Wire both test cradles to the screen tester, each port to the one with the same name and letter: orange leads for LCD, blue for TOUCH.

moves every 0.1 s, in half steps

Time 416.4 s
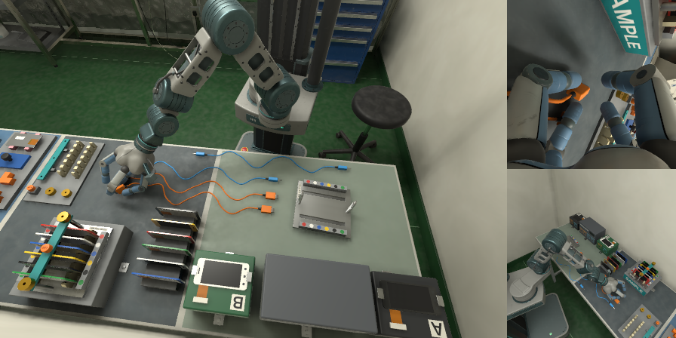C557 R394659341436564458424445534044t500469657i531500658m500531658r470500657e482568392

R499510502500492500500
R500508500
Rr495500502
Rr493500502
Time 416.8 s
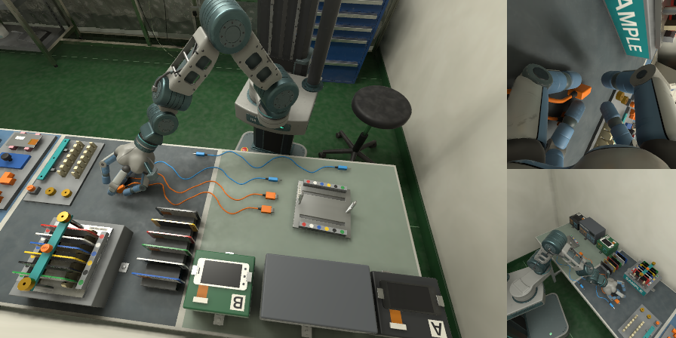C557 R394659341437564456423445531044t500469657i531500658m500531658r473500656e481568393

hold
R500504500t500498500i503500500m500502500r489500503
R501492504r488500503
R502476509499502498500t500498500m500502500r487500503
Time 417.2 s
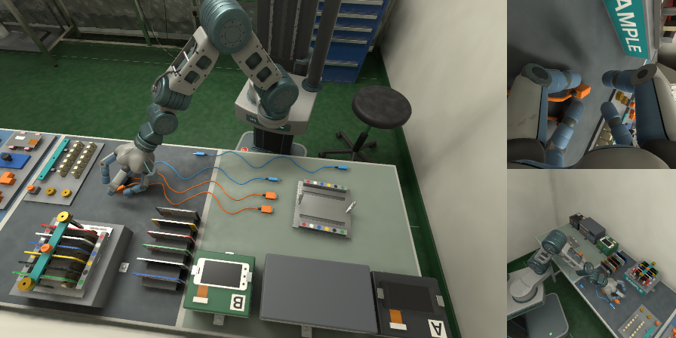C557 R394659341437564456422445531046t500468657i533500658m500532658r470500657e481567393

R501464517501510496500i501500500r489500502
R502458521502520492500r497500500
R506458524505526491500r504500499
R504460528505530489500r506500499
